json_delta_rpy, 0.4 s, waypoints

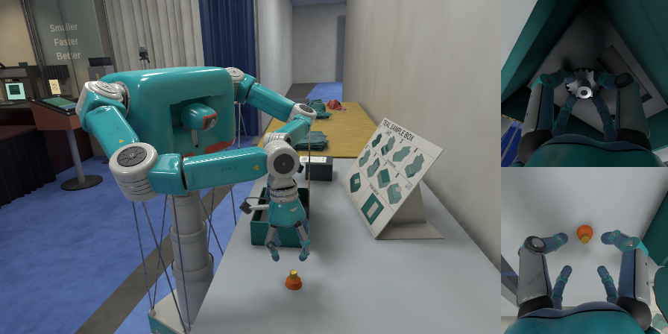R 564 -195 900, 8 4 -100, 32 95 6, 66, tips 0 -40 123, 40 0 123, 0 40 123, -39 0 123. L 388 73 843, 4 4 -100, 91 41 5, 40, tips 0 27 123, 27 0 123, 0 -26 123, -26 0 123. Base. Camera 866 -736 1319, -56 76 -34, 81 58 -5

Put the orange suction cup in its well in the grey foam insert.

{"right": {"position": {"x": 4.2, "y": 2.2, "z": -31.3}, "rotation": {"roll": -0.5, "pitch": 0.1, "yaw": 0.0}, "grip": 0.53, "thumb": {"thumb_x": 0.0, "thumb_y": -0.3, "thumb_z": 0.1}, "index": {"index_x": -0.6, "index_y": 0.0, "index_z": 0.1}, "middle": {"middle_x": 0.0, "middle_y": 0.3, "middle_z": 0.0}, "ring": {"ring_x": -0.3, "ring_y": 0.0, "ring_z": 0.0}}, "left": {"position": {"x": -0.7, "y": -0.6, "z": 17.8}, "grip": 0.32, "thumb": {"thumb_x": 0.0, "thumb_y": 0.3, "thumb_z": -0.1}, "index": {"index_x": 0.3, "index_y": 0.0, "index_z": 0.0}, "middle": {"middle_x": 0.0, "middle_y": -0.3, "middle_z": 0.0}, "ring": {"ring_x": -0.3, "ring_y": 0.0, "ring_z": 0.0}}}
